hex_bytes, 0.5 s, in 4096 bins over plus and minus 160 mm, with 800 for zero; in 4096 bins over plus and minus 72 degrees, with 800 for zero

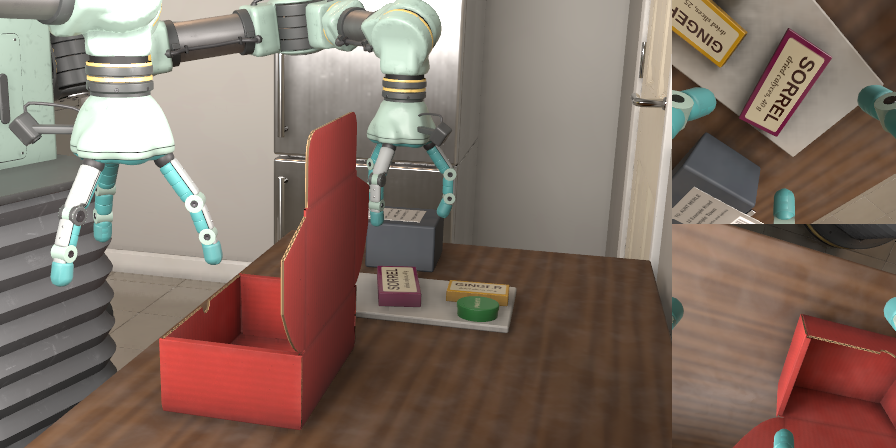R -196 242 823, 0 100 0, 50 0 87, 142, tips 0 -82 147, 71 41 147, -71 41 147. L 93 289 1216, -1 100 0, -51 0 -86, 107, tips 0 64 147, 52 -30 147, -52 -30 147. Base. Camera 1205, 0 25 97, 100 -2 0

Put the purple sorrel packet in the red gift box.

8008008008008008000008008008008008008008008008007C08239F680880A8135EC8007898017688557FE8988557FE800800800
